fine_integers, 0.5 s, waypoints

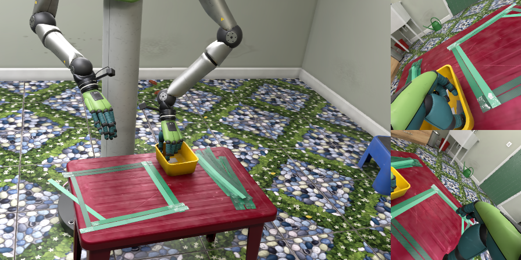R 381 111 659, 7 12 -99, 56 81 14, 96, tips 15 -13 123, 21 104 125, 4 106 125, -12 107 122, -28 103 103. L 233 285 515, 9 -10 -99, -74 -67 0, 24, tips 15 -18 124, 15 -72 126, 7 -43 74, -10 -40 66, -21 -39 60. Camera 1604 680 1397, -87 -18 -47, -26 96 11
38051,11092,65949,9224,29608,2110,9600,1530,-1250,12293,2094,10400,12480,399,10635,12548,-1244,10655,12183,-2759,10266,10315,23272,28452,51474,28189,-12527,1886,2447,1538,-1833,12422,1500,-7223,12554,654,-4337,7393,-969,-3991,6602,-2127,-3877,5969

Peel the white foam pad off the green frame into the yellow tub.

37986,11169,65943,9223,29609,2108,9600,1532,-1245,12255,2096,10605,12457,411,10678,12556,-1207,10733,12192,-2804,10489,10174,21389,33151,52217,28583,-13527,507,2490,1439,-1933,12522,1493,-7237,12554,572,-4338,7375,-972,-3982,6599,-2150,-3898,5937
